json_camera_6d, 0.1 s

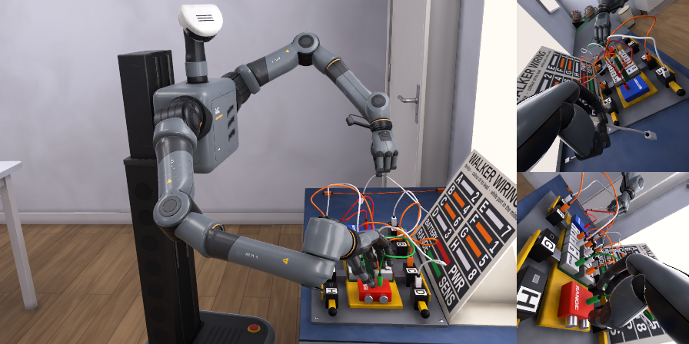R 253 218 1061, 51 79 35, 41 -58 71, 36, tips 17 18 124, 26 70 124, 6 70 124, -15 70 121. L 366 12 1457, 4 95 30, -5 -30 95, 0, tips 17 -39 108, 24 -50 109, 6 -45 63, -14 -43 56. Base. Camera 623, -5 -95 -30
{"right": {"position": [0.253, 0.218, 1.061], "rotation": [-0.757, 0.223, 0.614, 0.406, -0.577, 0.709], "gripper": 0.036, "thumb": [0.017, 0.018, 0.124], "index": [0.026, 0.070, 0.124], "middle": [0.006, 0.070, 0.124], "ring": [-0.015, 0.070, 0.121]}, "left": {"position": [0.366, 0.012, 1.457], "rotation": [-0.998, 0.056, -0.036, -0.051, -0.298, 0.953], "gripper": 0.000, "thumb": [0.017, -0.039, 0.108], "index": [0.024, -0.050, 0.109], "middle": [0.006, -0.045, 0.063], "ring": [-0.014, -0.043, 0.056]}, "base": [0.000, 0.000, 0.000]}

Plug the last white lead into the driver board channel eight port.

{"right": {"position": [0.237, 0.179, 1.051], "rotation": [-0.757, 0.223, 0.614, 0.404, -0.578, 0.709], "gripper": 0.031, "thumb": [0.017, 0.023, 0.123], "index": [0.026, 0.071, 0.124], "middle": [0.006, 0.071, 0.124], "ring": [-0.014, 0.070, 0.121]}, "left": {"position": [0.391, -0.025, 1.440], "rotation": [-0.993, 0.074, -0.095, -0.113, -0.300, 0.947], "gripper": 0.000, "thumb": [0.019, -0.049, 0.101], "index": [0.023, -0.040, 0.102], "middle": [0.006, -0.045, 0.064], "ring": [-0.013, -0.043, 0.056]}, "base": [0.000, 0.000, 0.000]}
